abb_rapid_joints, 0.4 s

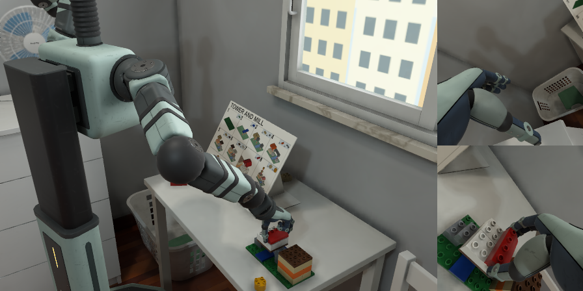R joints 106 124 31 114 9 21 -105, 255 -478 83, 2 -1 -100, 96 -28 2, 57, tips 12 5 104, 20 75 105, 5 75 105, -9 36 47. L joints 156 -10 -96 140 -73 -27 -45, 274 390 466, 0 0 -100, -100 0 0, 81, tips 13 10 103, 18 -89 104, 3 -90 105, -11 -90 102. Torso joints 800. Base. Camera -511 -960 792, 67 61 -43, 67 -75 -1
T_ROB_R: MoveAbsJ [106.4,124.0,30.9,114.3,9.0,21.4,-105.3], vmax, fine, tool0;
T_ROB_R: g_MoveTo 57.3;
T_ROB_R: Set_thumb [11.8,4.9,104.3];
T_ROB_R: Set_index [19.5,74.8,105.3];
T_ROB_R: Set_middle [4.7,74.8,104.5];
T_ROB_R: Set_ring [-8.7,36.5,47.2];
T_ROB_L: MoveAbsJ [156.5,-9.9,-95.9,139.9,-73.2,-26.5,-45.5], vmax, fine, tool0;
T_ROB_L: g_MoveTo 80.6;
T_ROB_L: Set_thumb [12.6,10.3,103.3];
T_ROB_L: Set_index [17.7,-89.0,104.3];
T_ROB_L: Set_middle [3.3,-89.5,105.3];
T_ROB_L: Set_ring [-10.5,-90.1,102.1];
Set_torso [799.6];
Set_base [0.0,0.0,0.0];

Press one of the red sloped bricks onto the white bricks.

T_ROB_R: MoveAbsJ [105.8,123.9,31.2,114.4,9.6,21.5,-104.9], vmax, fine, tool0;
T_ROB_R: g_MoveTo 44.8;
T_ROB_R: Set_thumb [12.0,4.1,104.3];
T_ROB_R: Set_index [19.7,74.5,105.2];
T_ROB_R: Set_middle [4.8,74.5,104.5];
T_ROB_R: Set_ring [-8.7,36.5,47.7];
T_ROB_L: MoveAbsJ [156.6,-10.0,-96.0,139.8,-73.2,-26.7,-45.3], vmax, fine, tool0;
Set_base [0.1,0.0,0.0];
